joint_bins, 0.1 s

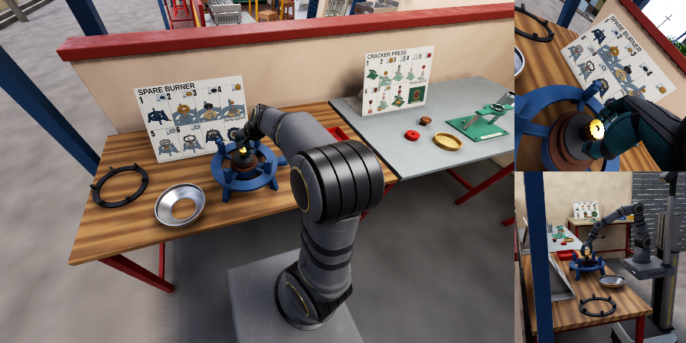R joints -17 8 -18 109 26 31 -36, 514 48 964, -2 0 -100, 95 30 -2, 38, tips 13 14 105, 18 64 106, 3 65 106. Torso joints 489. Base. Camera 13 138 1456, 62 -17 -77, -27 -96 0

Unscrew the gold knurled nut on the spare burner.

110 130 118 126 86 134 194 119 128 128 128 128 128 128 128 128 128 128 128 128 128
